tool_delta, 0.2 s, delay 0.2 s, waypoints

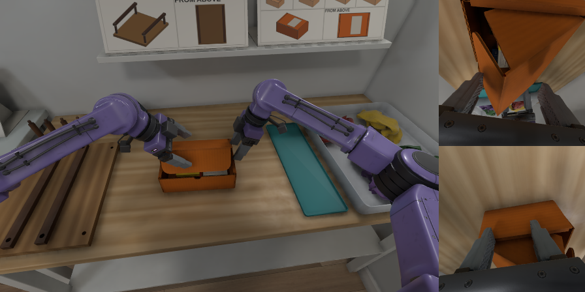R 56 488 465, -35 94 -3, 9 1 -100, 58. L -97 430 410, 56 79 25, -7 -25 96, 88. Base. Head -7 46. Camera 1396, 0 71 70, 100 0 0

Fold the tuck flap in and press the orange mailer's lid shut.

R502500506499501500500 L515499521500499500499 B501500500 E499500
